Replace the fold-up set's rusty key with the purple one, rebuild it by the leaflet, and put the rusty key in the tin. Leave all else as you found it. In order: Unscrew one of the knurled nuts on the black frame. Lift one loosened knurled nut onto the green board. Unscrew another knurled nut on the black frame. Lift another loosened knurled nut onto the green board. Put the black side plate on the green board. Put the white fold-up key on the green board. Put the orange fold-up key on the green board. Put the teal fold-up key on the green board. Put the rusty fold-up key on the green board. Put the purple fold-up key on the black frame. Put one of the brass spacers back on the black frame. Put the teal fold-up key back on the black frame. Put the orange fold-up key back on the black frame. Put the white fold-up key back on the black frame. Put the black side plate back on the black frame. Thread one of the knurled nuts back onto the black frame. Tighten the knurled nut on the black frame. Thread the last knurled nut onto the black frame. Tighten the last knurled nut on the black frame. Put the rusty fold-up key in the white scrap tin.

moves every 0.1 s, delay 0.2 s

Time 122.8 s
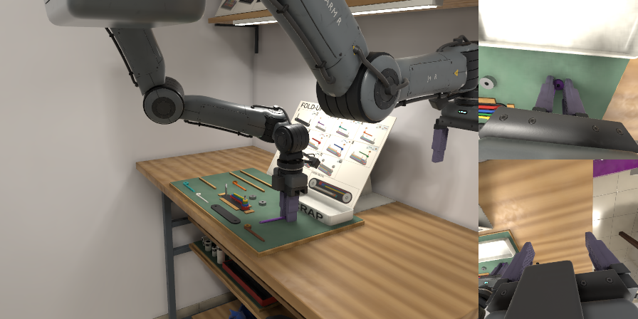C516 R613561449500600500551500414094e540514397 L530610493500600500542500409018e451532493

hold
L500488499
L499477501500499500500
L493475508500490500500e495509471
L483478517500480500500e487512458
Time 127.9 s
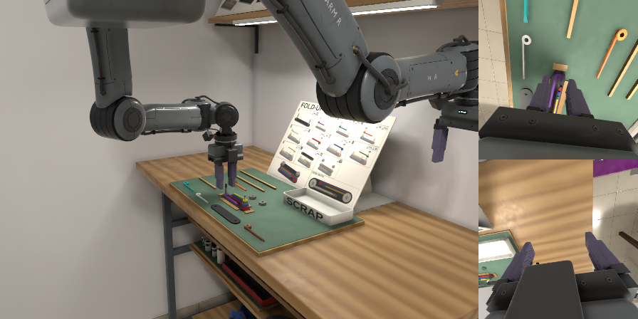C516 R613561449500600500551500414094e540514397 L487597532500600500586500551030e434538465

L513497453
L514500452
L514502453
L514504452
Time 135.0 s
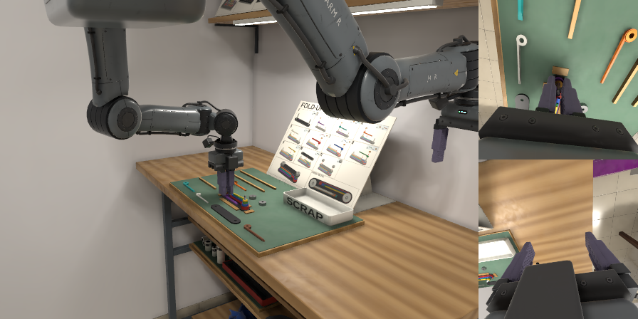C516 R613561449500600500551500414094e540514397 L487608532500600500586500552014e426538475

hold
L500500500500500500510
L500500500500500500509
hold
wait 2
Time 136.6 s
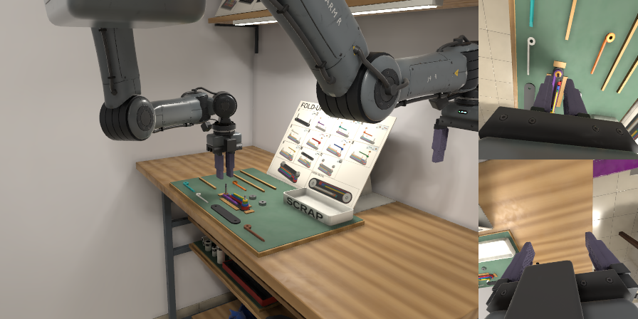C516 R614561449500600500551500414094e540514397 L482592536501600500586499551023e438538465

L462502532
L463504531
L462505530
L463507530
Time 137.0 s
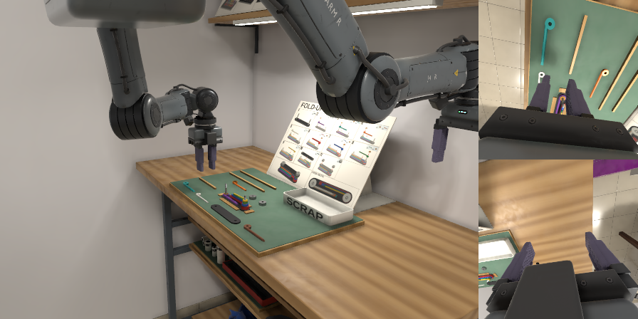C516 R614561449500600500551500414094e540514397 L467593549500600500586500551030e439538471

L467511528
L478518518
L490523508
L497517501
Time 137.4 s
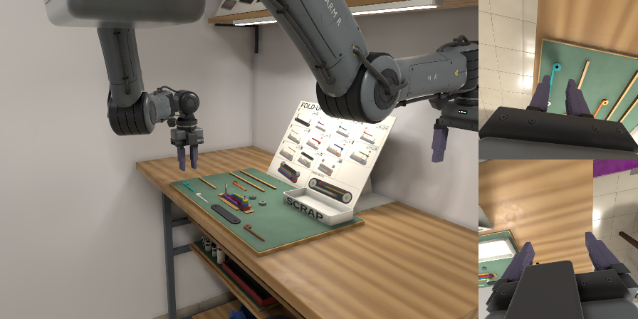C516 R613561450500600500551500414094e540514397 L454599560500600500586500551030e432538480

L499508500
hold
hold
hold
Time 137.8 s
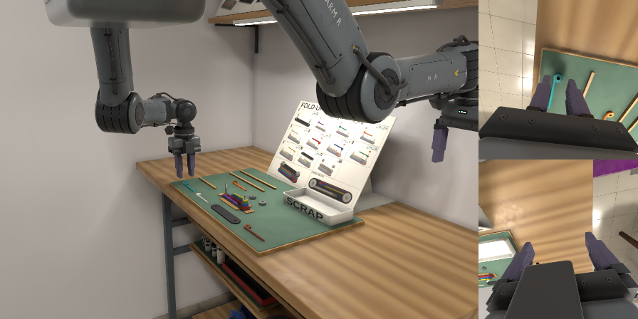C516 R613561449500600500551500414094e540514397 L453603561500600500586500552030e427537482

L501507500
L501513500
L499513500500499500500
L500510499
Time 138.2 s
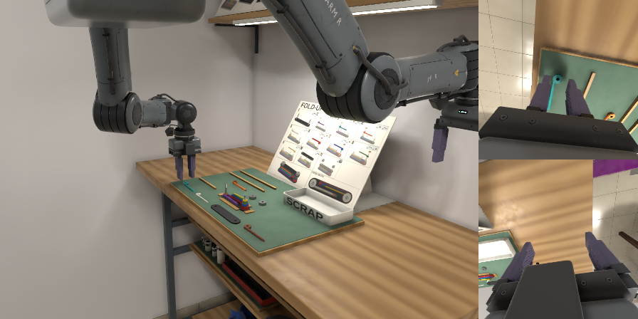C516 R613561449500600500551500414094e540514397 L453606561500600500586500551030e424537483

L500508500
L500506500
L500503500
hold
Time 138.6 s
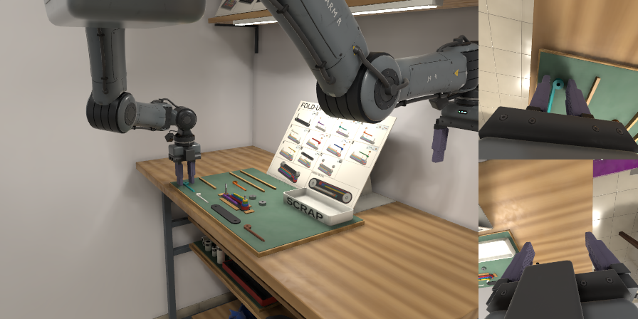C516 R613561449500600500551500414094e540514397 L453610560500600500585500552030e421537484

hold
L500500500500500500485
hold
hold
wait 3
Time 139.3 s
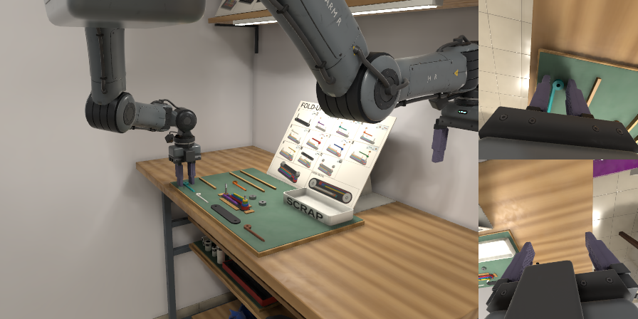C516 R613561449500600500551500414094e540514397 L453610560500600500585500552028e421537484

hold
hold
L500500500500500500496
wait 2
L501487500
L504475497
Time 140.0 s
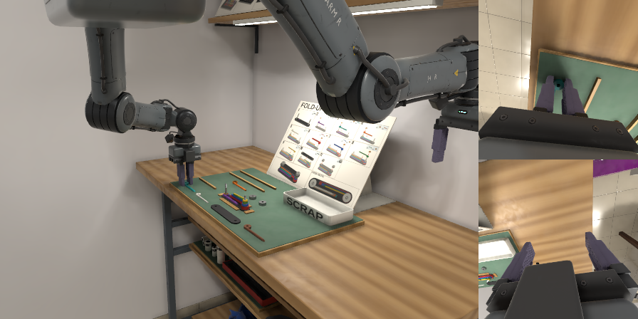C516 R613561449500600500551500414094e540514397 L453610560500600500585500552018e421537484

L519477485
L532485473
L540490466
L542492465
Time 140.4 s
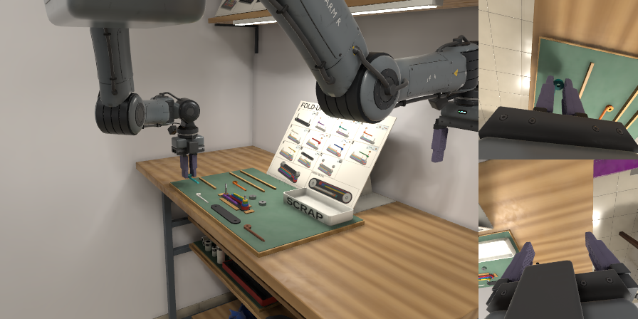C516 R613561449500600500551500414094e540514397 L462601552500600500585500552018e430538477

L542494466500501500500
L541495467
L536496470
L529497476
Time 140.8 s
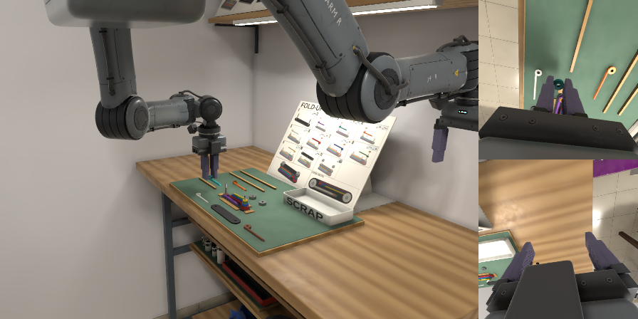C516 R613561449500600500551500414094e540514397 L479598539499600501586500551018e432538469

L517498486
L507499494
hold
hold
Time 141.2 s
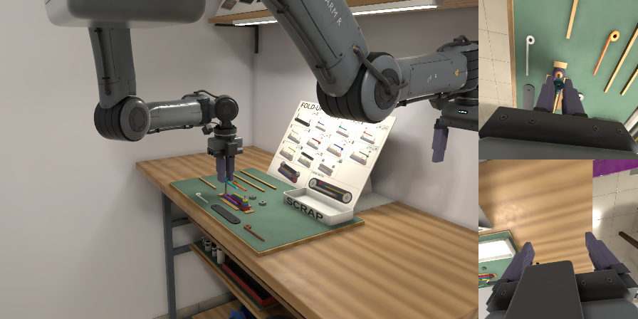C516 R613561449500600500551500414094e540514397 L487597532500600500586500551018e433538467

hold
L500503501
L500507501
L499508501
L500507500
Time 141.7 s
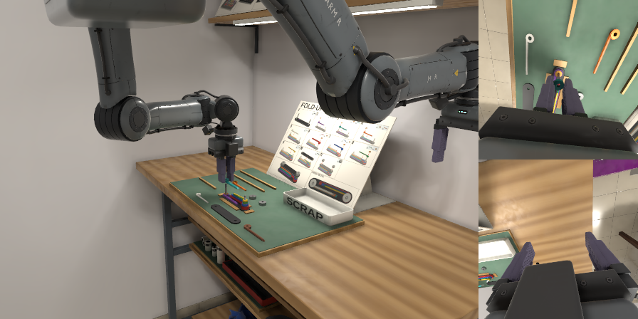C516 R613561449500600500551500414094e540514397 L487599532500600500586500551018e432538468

hold
hold
hold
L500507500
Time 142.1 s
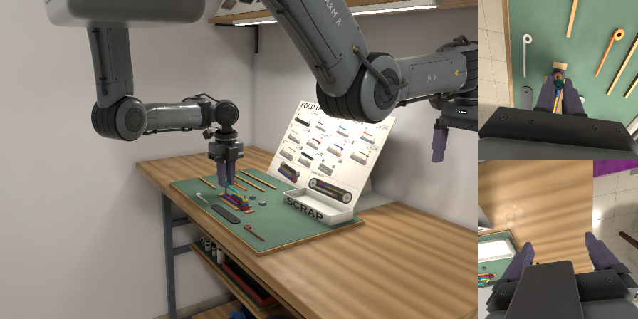C516 R613561449500600500551500414094e540514397 L487600532500600500586500551018e430539469

L500514500
L500514500
L500510500
L500507500
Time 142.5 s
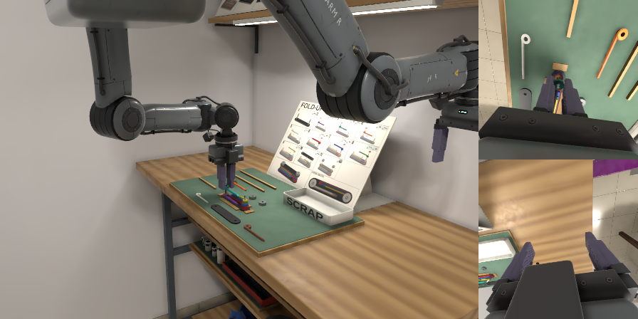C516 R613561449500600500551500414094e540514397 L487604532499600500586500551018e427538473

L500505500
L500503500
hold
hold
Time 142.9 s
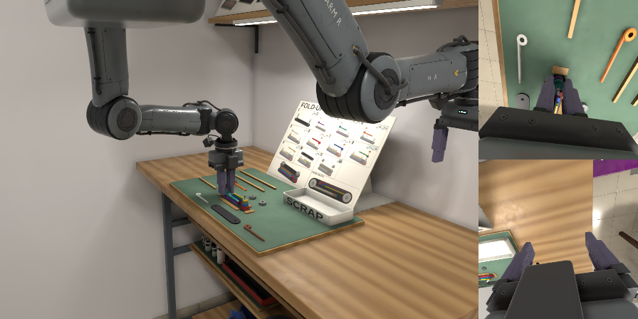C516 R613561449500600500551500414094e540514397 L487607532500600500586500551018e426538474

L500500500499500500512
hold
hold
hold
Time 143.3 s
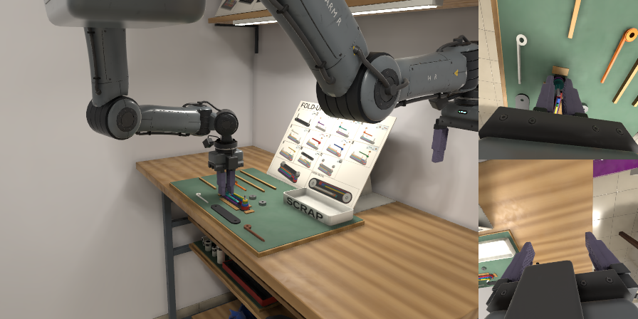C516 R613561449500600500551500414094e540514397 L487607532500600499586500551018e427538474

hold
hold
L500489500
L500477500
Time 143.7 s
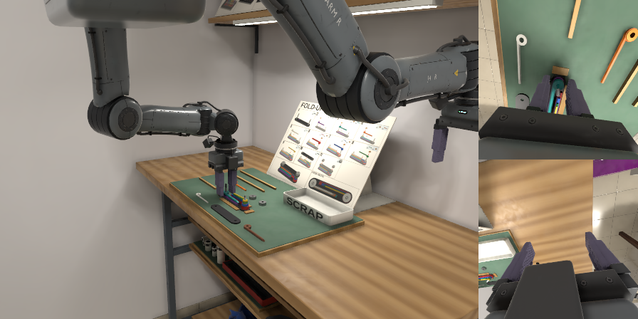C516 R613561449500600500551500414094e540514397 L487607532500600499586500551030e427538474

L501468501
L502465505501500500497
L504476521
L507490538500500501500
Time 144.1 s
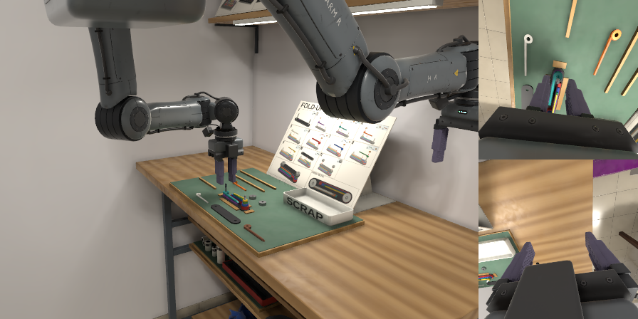C516 R613561449500600500551500414094e540514397 L488595533501600500586499551030e436538466

L509499547
L510504547
L509509544
L508512540
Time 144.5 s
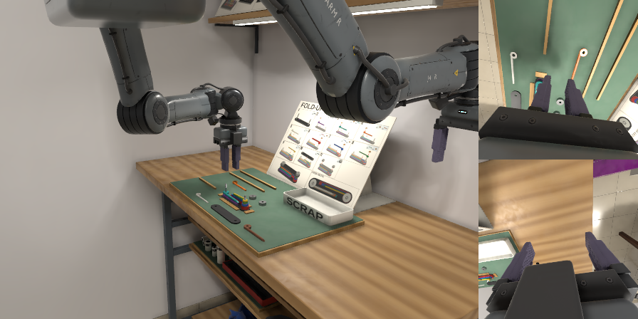C516 R613561449500600500551500414094e540514397 L492594554500600500586501551027e443536483

L505519526
L502524511
L500519501
L500509499
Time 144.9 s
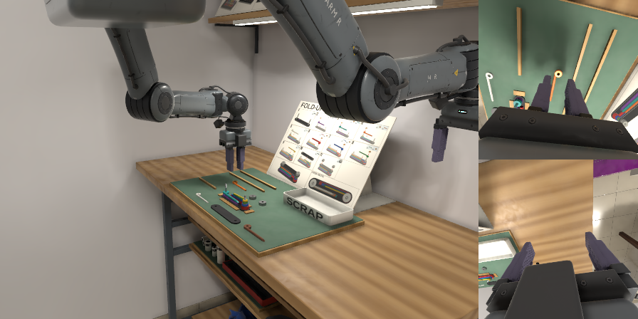C516 R613561449500600500551500414094e540514397 L494601563499600500586501551027e441532498

hold
hold
hold
L500507500
L500512500
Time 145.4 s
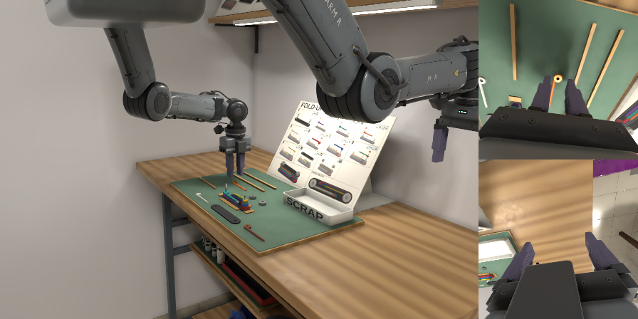C516 R613561449500600500551500414094e540514397 L494603563500600500586500551027e440532499

L499512499e498500500
L500509499
L500508499
L500506501
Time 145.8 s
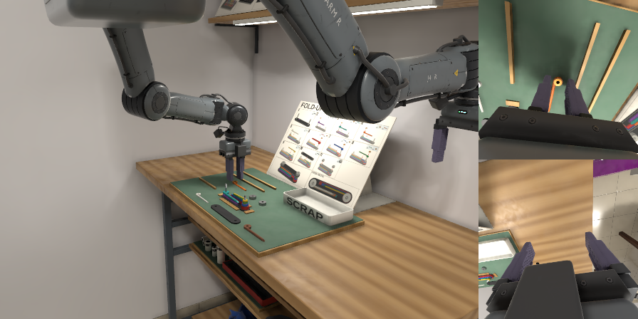C516 R613561449500600500551500414094e540514397 L494608563500600500586500551027e439532500

L500503501
hold
hold
L500500500500500500485
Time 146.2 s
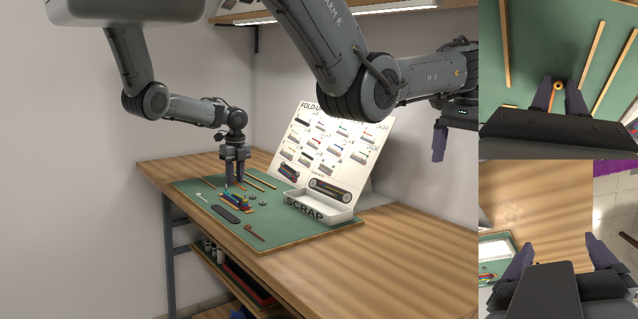C516 R613561449500600500551500414094e540514397 L494610563500600500586500551027e438532500

hold
hold
hold
hold
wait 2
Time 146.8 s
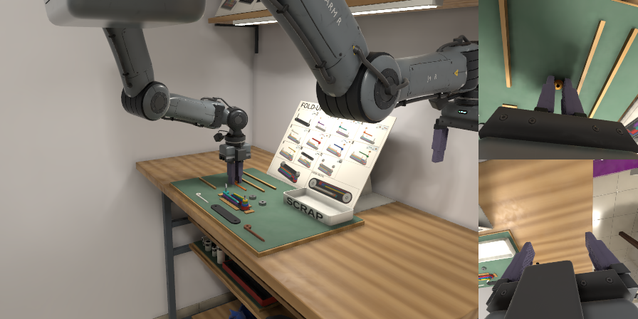C516 R613561449500600500551500414094e540514397 L494610563500600500586500551016e438532500

hold
L500493500
L500485500
L500483500
L500485499
L500490500
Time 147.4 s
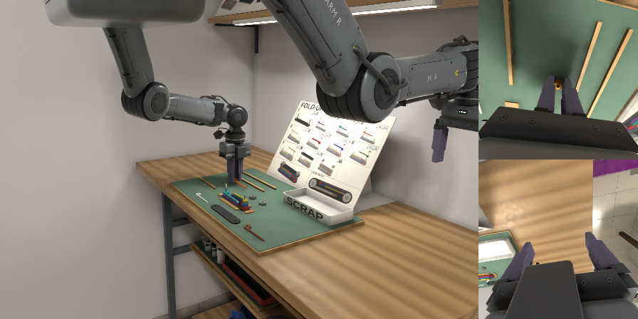C516 R613561449500600500551500414094e540514397 L494606563500600500586500551016e439532498

hold
hold
hold
L501496499
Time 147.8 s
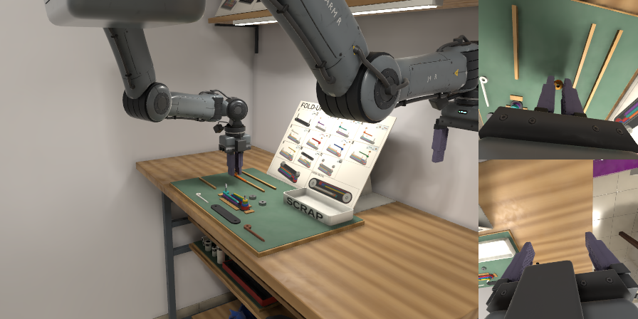C516 R613561449500600500551500414094e540514397 L494602563500600500586500551016e440533497

L500492498
L499492494
L497494489
L497496486
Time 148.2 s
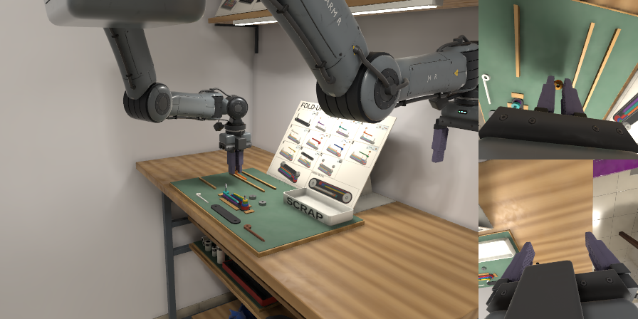C516 R613561449500600500551500414094e540514397 L494600562500600500586500551016e441533495

L496497484
L496497482
L496498480
L496499479
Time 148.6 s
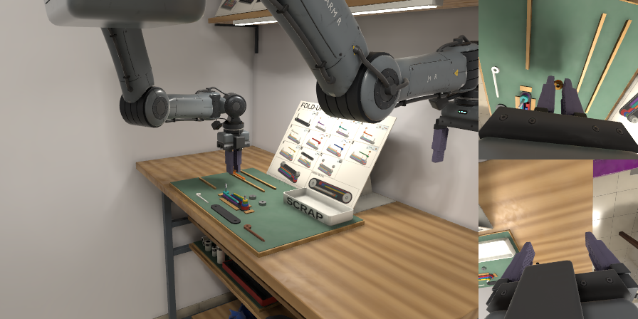C516 R613561449500600500551500414094e540514397 L492598554500600500586500551016e440536488

L495499479
L495499478
L496499478
L496499479
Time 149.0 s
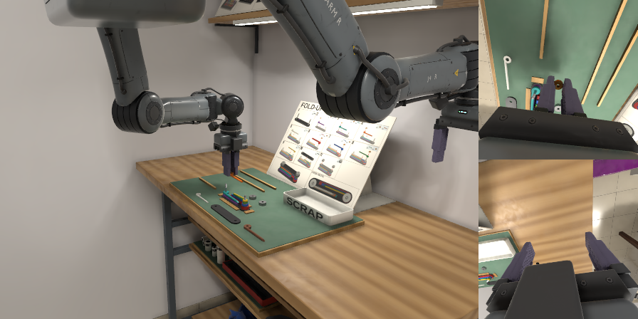C516 R613561449500600500551500414094e540514397 L490597545500600500586500552016e437537478

L496500481
L496500483
L497500486
L498500488
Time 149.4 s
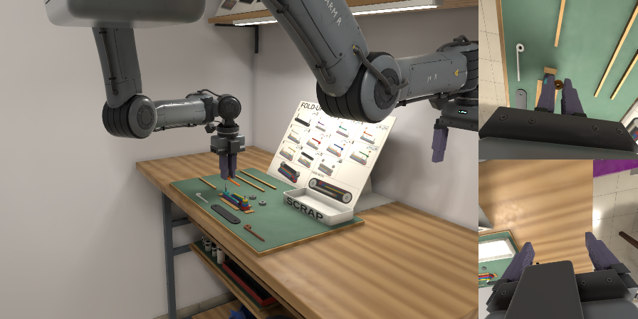C516 R613561449500600500551500414094e540514397 L488597537500600500586500551016e435538471

L498500489
L498500493
L499500497
hold
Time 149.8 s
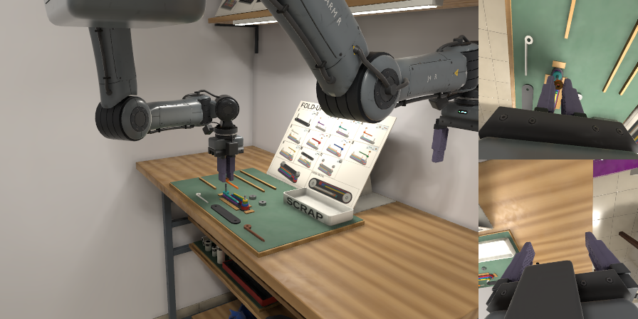C516 R613561449500600500551500414094e540514397 L487597532500600500586500551016e433538467

hold
L500503500
L500505501
L500505501
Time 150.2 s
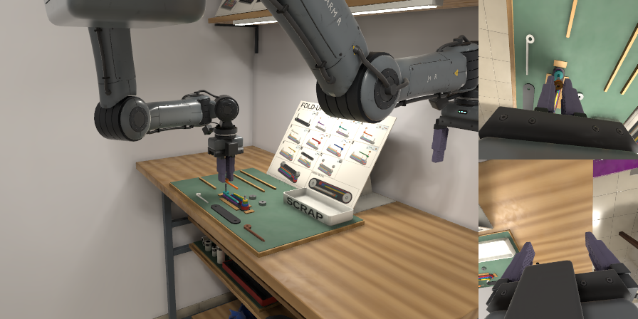C516 R613561449500600500551500414094e540514397 L487598532500600500586500551016e433538467

L500505500
L500505500
L500504500
hold
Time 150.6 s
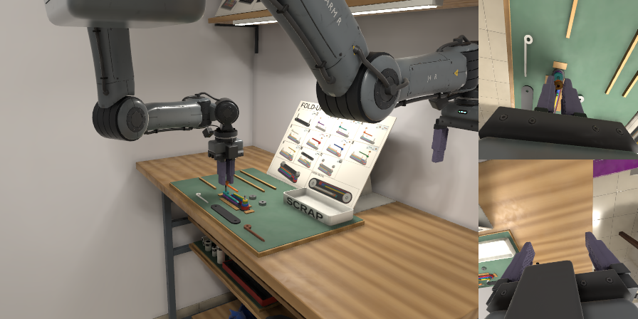C516 R613561449500600500551500414094e540514397 L487600532500600500586500551016e431538469

hold
L500500500
hold
L500501500
L500505500
L500510500
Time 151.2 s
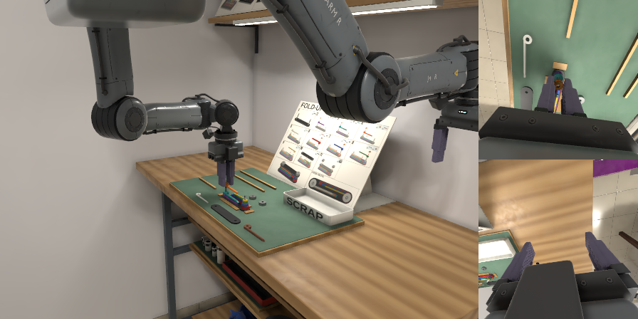C516 R613561449500600500551500414094e540514397 L487601532500600500586500551016e430538469

L500510500
L500508500
L500506500
L500505500
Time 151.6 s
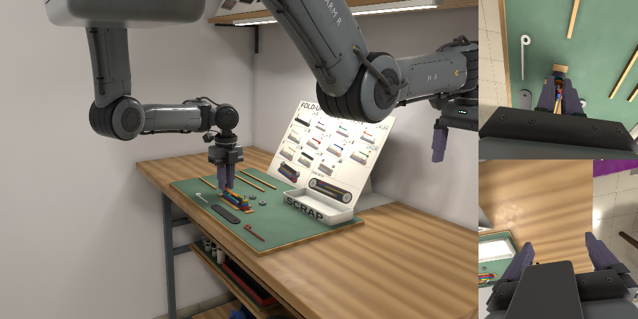C516 R613561449500600500551500414094e540514397 L487604532500600500586500551016e428538472

L500503500
hold
hold
L500501500500500500512
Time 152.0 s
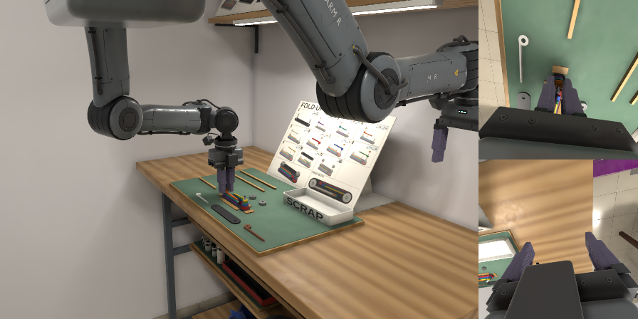C516 R613561449500600500551500414094e540514397 L487606532500600500586500551016e427538473

hold
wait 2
L500501500
hold
hold
